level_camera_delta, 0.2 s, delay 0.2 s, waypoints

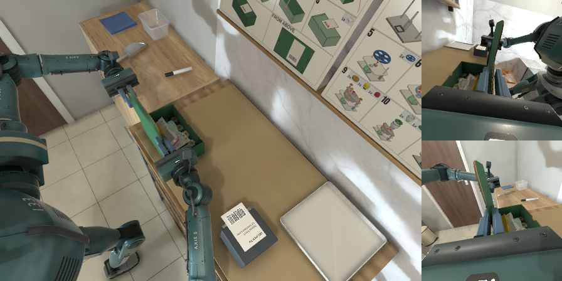R -134 636 394, -55 7 83, 83 -2 56, 6. L -241 636 542, 56 8 -83, -83 4 -56, 14. Base. Camera 815, 2 85 53, 100 -2 0

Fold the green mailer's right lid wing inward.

R500500500501500500494 L454500564500500500497 B500500500
